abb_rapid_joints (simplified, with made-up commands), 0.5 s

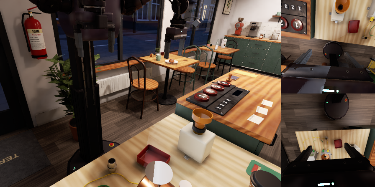R joints 141 49 -125 126 -77 29 160, 394 -209 470, -1 0 -100, 0 100 0, 110. L joints 121 37 -117 107 -76 21 157, 472 164 423, 0 0 -100, 0 -100 0, 110. Torso joints 937. Base. Camera 891 -533 595, -60 67 -44, 73 68 5
T_ROB_R: MoveAbsJ [141.1,48.8,-124.9,125.6,-76.7,29.1,160.1], v10, fine, tool0;
T_ROB_R: g_MoveTo 110.0;
T_ROB_L: MoveAbsJ [121.2,37.0,-116.7,106.8,-76.3,21.4,156.6], v10, fine, tool0;
T_ROB_L: g_MoveTo 110.0;
Set_torso [936.9];
Set_base [0.0,0.0,0.0];

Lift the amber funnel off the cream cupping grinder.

T_ROB_R: MoveAbsJ [141.7,49.6,-124.9,126.5,-77.0,29.1,160.2], v400, fine, tool0;
T_ROB_L: MoveAbsJ [121.5,37.1,-116.3,107.7,-76.4,21.3,157.4], v300, fine, tool0;
Set_base [57.8,42.8,11.9];
